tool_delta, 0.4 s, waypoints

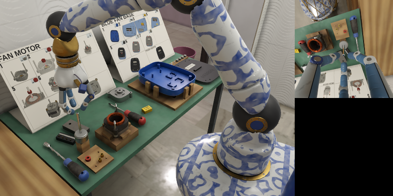R -210 491 635, 0 100 0, -100 0 -6, 24, tips 0 -20 146, 17 10 147, -17 10 146. Base. Camera 682, 1 58 81, 100 -1 0

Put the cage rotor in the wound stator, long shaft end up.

R499499571t500500500i500500500m500500500 B500500500
